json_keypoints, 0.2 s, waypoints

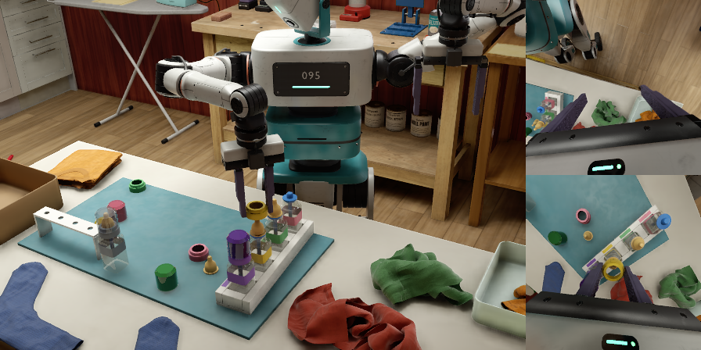R 550 -105 199, 0 0 -100, -35 94 0, 49. L 288 333 331, 0 0 -100, 0 100 0, 128. Base. Camera 1699 81 916, -87 -13 -48, -12 99 -5
{"right": {"points": [550.1, -105.2, 318.7, 562.1, -137.4, 198.6, 538.0, -72.4, 198.8]}, "left": {"points": [287.8, 332.9, 450.7, 287.9, 407.0, 330.7, 287.8, 259.0, 330.7]}, "base": [0.0, 0.0, 0.000]}

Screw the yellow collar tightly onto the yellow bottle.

{"right": {"points": [550.2, -105.2, 298.7, 561.4, -135.5, 178.7, 538.7, -74.2, 178.8]}, "left": {"points": [287.9, 333.0, 450.7, 287.9, 407.0, 330.7, 287.9, 259.0, 330.7]}, "base": [-0.1, 0.0, 0.000]}
